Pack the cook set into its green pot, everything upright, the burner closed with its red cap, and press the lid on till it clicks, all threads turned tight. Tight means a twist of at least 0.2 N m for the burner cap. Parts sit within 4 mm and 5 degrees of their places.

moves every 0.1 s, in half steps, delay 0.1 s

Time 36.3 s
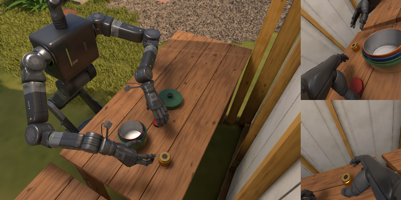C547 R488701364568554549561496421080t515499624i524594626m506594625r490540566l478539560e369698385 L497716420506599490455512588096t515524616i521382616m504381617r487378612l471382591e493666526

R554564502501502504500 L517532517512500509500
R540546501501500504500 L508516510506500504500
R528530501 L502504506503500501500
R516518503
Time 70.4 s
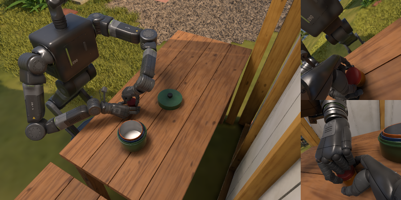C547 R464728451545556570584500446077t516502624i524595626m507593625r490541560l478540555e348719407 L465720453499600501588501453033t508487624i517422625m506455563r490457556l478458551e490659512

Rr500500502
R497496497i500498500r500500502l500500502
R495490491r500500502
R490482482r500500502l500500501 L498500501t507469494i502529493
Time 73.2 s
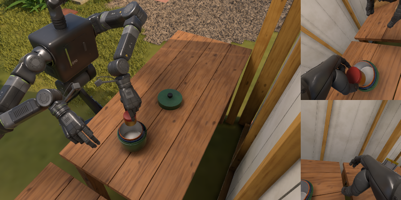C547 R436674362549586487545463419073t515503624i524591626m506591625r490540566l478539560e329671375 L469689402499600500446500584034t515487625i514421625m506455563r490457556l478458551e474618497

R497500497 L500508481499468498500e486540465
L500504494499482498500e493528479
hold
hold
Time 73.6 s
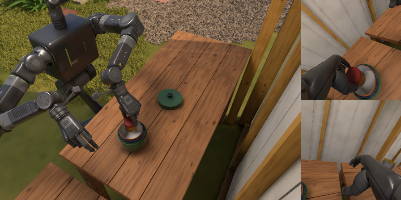C547 R435675359548587485544462419073t515503624i524591626m506591625r490540566l478539560e328670376 L469692397501600499427501568034t514487625i514421625m506455563r490457556l478458551e471626490

hold
hold
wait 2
R502498506 L499498504
hold
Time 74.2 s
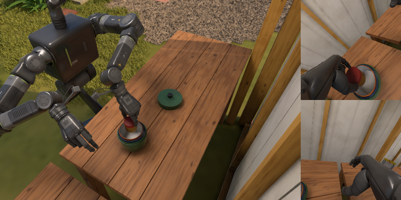C547 R436675359548587485544462419073t515503624i524591626m506591625r490540566l478539560e328670376 L469692397501600499427501568034t514487625i514421625m506455563r490457556l478458551e471626490

hold
R499496503
hold
L499502504
L499512504498500501500
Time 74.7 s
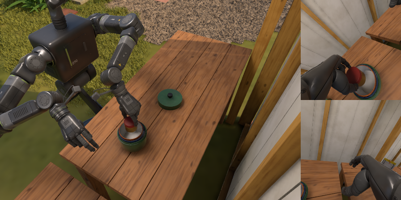C547 R436675360548587485544462419073t515503624i524591626m506591625r490540566l478539560e329671376 L469692397501600499427501568034t514487625i514421625m506455563r490457556l478458551e472626490

L499528503496500501500e511530500
L499548503496500501500e518560498
L499562503496500501500e518576496
L499568503e514582497
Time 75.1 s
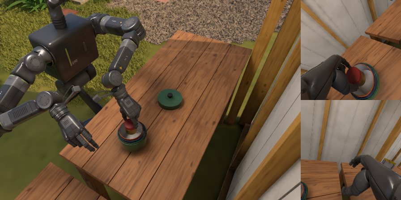C547 R436675360548587485544462419073t515503624i524591626m506591625r490540566l478539560e328671376 L469698397500600498427502568034t514487625i514421625m506455563r490457556l478458551e474632490

L499564503e507580495
L499556504e504574499
L499544504499500498500e499560498
L499532504e497544497
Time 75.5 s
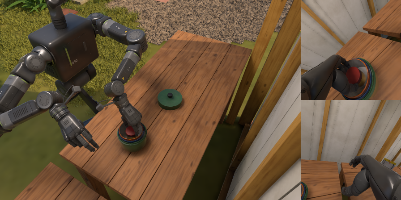C547 R436674359548586485544462419073t515503624i524591626m506591625r490540566l478539560e328670376 L469712397500600497427502568034t514487625i514421625m506455563r490457556l478458551e476649490

L499514503e497524499
L499504503
Lt501470493i505530493
hold
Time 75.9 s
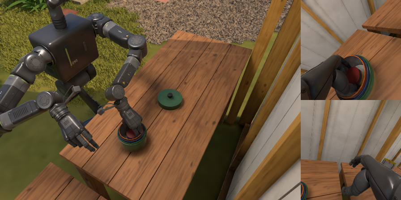C547 R436675360548587485544462419073t515503624i524591626m506591625r490540566l478539560e328670376 L469717397501600497427502568034t514487625i514421625m506455563r490457556l478458551e476655490

hold
hold
hold
hold
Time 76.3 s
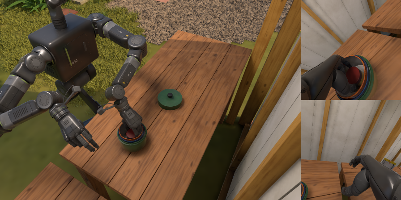C547 R436675360548587485544462419073t515503624i524591626m506591625r490540566l478539560e328670376 L469717397501600497427503568033t512486624i517421626m506455563r490457556l478458551e476655490

L499498503t502482498i500519497
Lt501497500i500503500
Lt500501500i500499500
L499498503t500501500i501498500
Lt500501500i501498500
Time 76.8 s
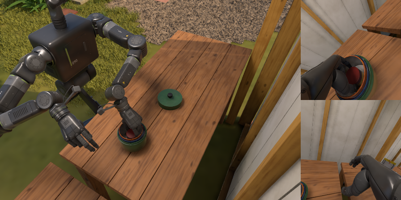C547 R436675360548587485544462419073t515503624i524591626m506591625r490540566l478539560e328671376 L469717397501600497427503568036t512488624i517420626m506455563r490457556l478458551e476655490

Lt500502500i500498500
Lt500503500i500497500
Li500499500
L499494503t501501500i499500500m500501504r500501504l500501503
L499484503t502499500m500501506
L499470503t502499500i498500500m500500507r500502507l501502506e500504500
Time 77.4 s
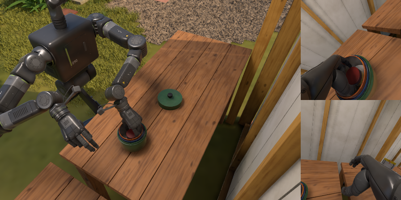C547 R436675360548587485544462419073t515503624i524591626m506591625r490540566l478539560e328671376 L469716397501600497427502568040t512492624i517417626m506456565r490458558l478459552e476655490

L501454502t502499500m500500506l500501503e501514502
L497446503m500500505r500500504l500500503e501512502
L490448501t501499500m500501504r500500502l500500502
L478458497503500501500r500500502
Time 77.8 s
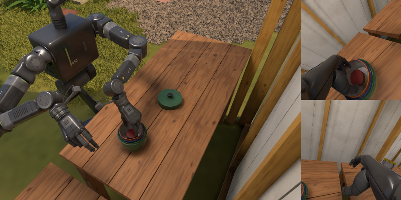C547 R436675360548587485544462419073t515503624i524591626m506591625r490540566l478539560e328670376 L468707397500600497427503568039t514491624i515416626m506456572r490459563l478460557e477656491

L461474490504500501500m500500501
L454488489504500501500r500500502l501500501
L461494492
L475496496503500501500
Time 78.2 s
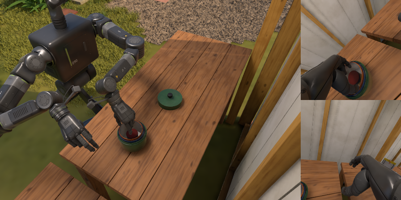C547 R436675359548587485544462419073t515503624i524591626m506591625r490540566l478539560e328671376 L461703395500600500427500568039t514490624i515416626m506457574r490459566l478460558e473654487

Ll500501501
L497498503
hold
Ll501500500
L501500502
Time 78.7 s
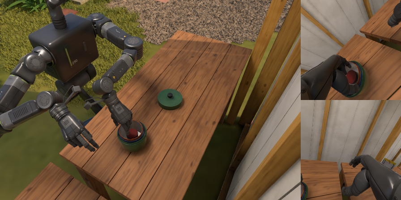C547 R436675360548587485544462419073t515503624i524591626m506591625r490540566l478539560e329671376 L458703394499600501427499568039t515490624i515416626m506457574r490459566l478461560e471654485

L501510502
L501518502
L503518503
L507510502
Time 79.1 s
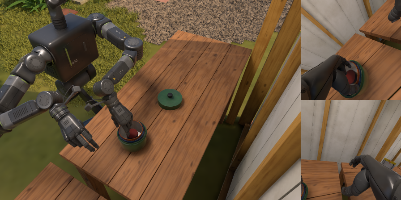C547 R436675360548587485544462419073t515503624i524591626m506591625r490540566l478539560e328671376 L459706394499600501427499568039t515490624i515416626m506457574r490459566l479461559e471655485

L509504501
L509500501
Lt500499500
L501496502
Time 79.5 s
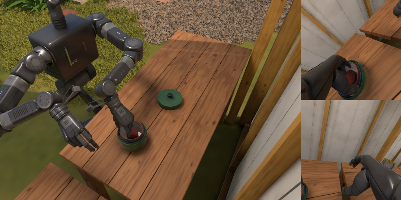C547 R436675360548587485544462419073t515503624i524591626m506591625r490540566l478539560e328671376 L460707394499600501427499568039t515491624i515416626m506457574r490459566l479461559e472656485

L495492504t500498500
L495488504
Lt500499500
hold
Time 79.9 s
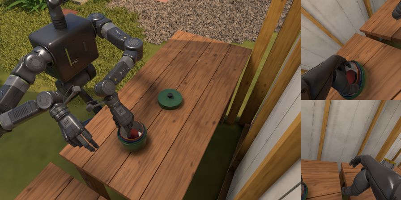C547 R436675360548587485544462419073t515503624i524591626m506591625r490540566l478539560e328671376 L460706394499600501427499568038t515489624i515416626m506457574r490459566l479461559e472656485

L499498503
hold
L499496503
L499490504t500494500i500506500m500500499r500500499
L503480508496498499500t500499500i500499500m500500501r500501500
L511472519489496498500t500492499i500507499m500500499r500500499l500500499
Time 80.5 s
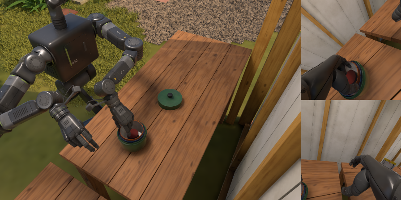C547 R436675359548587485544462419073t515503624i524591626m506591625r490540566l478539560e328671376 L460705394499600500427499568034t515487624i515419626m506456574r490459566l479461559e472655485

L522466533482492496500t500502500i500498500m500500501r500501500l500500501
L532462550473488495500i500499500e549490555
L542462566468486492500l500500501e557492573
L552472577464482489500e558504586
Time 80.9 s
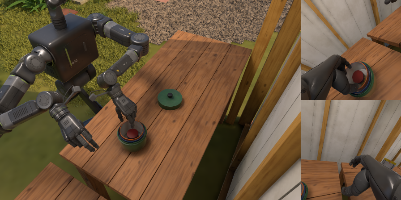C547 R436675359548586485544462419073t515503624i524591626m506591625r490540566l478539560e329671376 L465698401503599485422512562035t515487624i515418626m506457574r490460566l479461560e479654493

L557486584464480489500t500501500e549518587
L559500585471478489500r500499500e540522584
L561510585479478488500e531522578
L561518583486478490500e526518574
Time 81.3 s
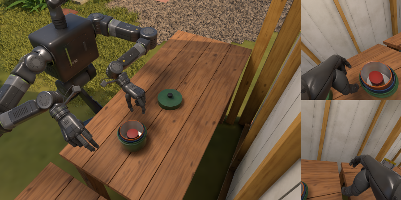C547 R436675360548587485544462419073t515503624i524591626m506591625r490540566l478539560e328671376 L478695417515592463416532545036t515488624i515418626m506457575r490460566l478461560e490656512

L561526583492478494500
L563526582497478499500
L563526582501480504500e512512572
L564524581501480508500e509506575
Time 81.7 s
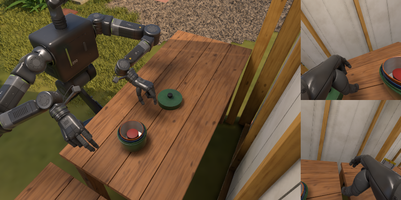C547 R436675360548587485544462419073t515503624i524591626m506591625r490540566l478539560e328671376 L491701434524589462412536530036t515488624i515418626m506456575r490460566l478461560e495661528

L564526581499482515500e506506583
L566526581497484522500e503502592
L567524583494484525500e498500598
L567524583489486529500e489500603
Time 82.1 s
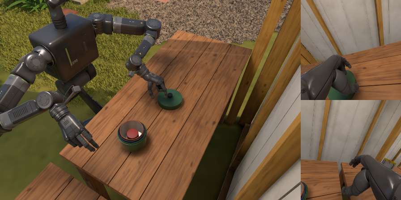C547 R436675360548587485544462419073t515503624i524591626m506591625r490540566l478539560e328670376 L505706451517591463405525517036t515488624i515418626m506456575r490460566l478461560e496662546

L562524580485488531500e482502601
L556520569482490527500e479500592
L543518555485492522500e481500568
L530510538487494517500
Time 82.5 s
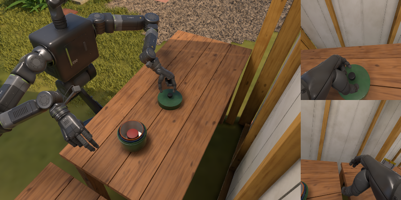C547 R436675360548587485544462419073t515503624i524591626m506591625r490540566l478539560e328670376 L517712466502589455400506508036t515488624i515418626m506456575r490460566l478461560e493662567

L519506523491496512500
L506502511
hold
hold
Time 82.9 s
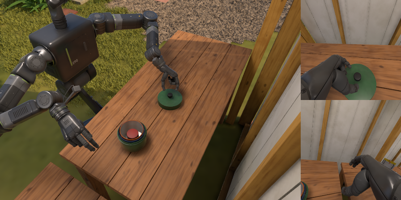C547 R436674360548587485544462419073t515503624i524591626m506591625r490540566l478539560e328670376 L520713470497587450400500505036t515488624i515418626m506456575r490460566l478461560e491662574

L500498500
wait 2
L501498497
hold
L500498500
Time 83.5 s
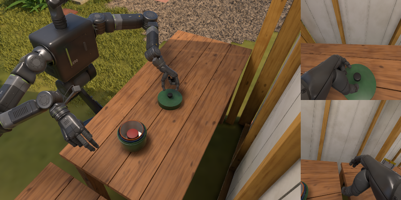C547 R436674360548587485544462419073t515503624i524591626m506591625r490540566l478539560e328671376 L520713469497587450400500505036t515488624i515418626m506456575r490460566l478461560e491662573

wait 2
Li500499500
Lt500505501i501494501m500500508
Lt500512501i504487501m499491529
Lt500519499i507481499m499463546
Lt500519498i506483498m500440541
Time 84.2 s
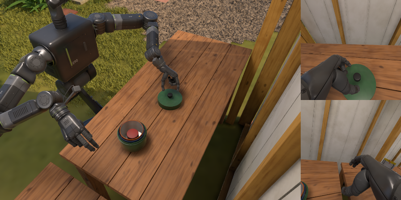C547 R436675360548587485544462419073t515503624i524591626m506591625r490540566l478539560e328671376 L520713469497587450400500505050t515496625i517408627m505454594r490460566l478461560e491662573

Li505490498m501446521
Li503495499m501472503
Lm501490499
hold
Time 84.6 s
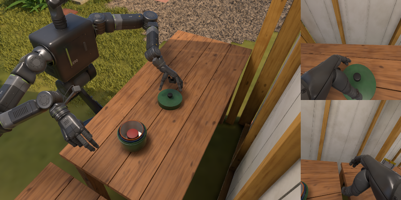C547 R436674360548587485544462419073t515503624i524591626m506591625r490540566l478539560e328671376 L520713469497587450400500505096t515512623i524394624m506397625r490460566l478461560e491662573

hold
Lm500499500
hold
L500502500t500490501i500506501m500505500
L499510496t500485501i500511501m500511500
L497518492t500485501i500511500m500512500
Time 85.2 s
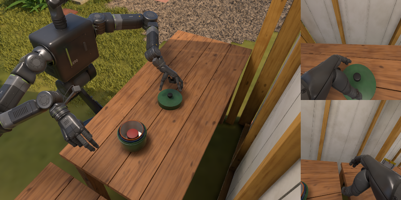C547 R436674360548587485544462419073t515503624i524591626m506591625r490540566l478539560e328670376 L520714469497587450400500505088t515504624i524401627m506399625r490460566l478461560e491662573

L497524486t500487500m500512500
L499526485t500493500i500507499m500512500
L498522488t500493500i500510500m500511500
L500514494t500492500i500504500m500502500l501500499
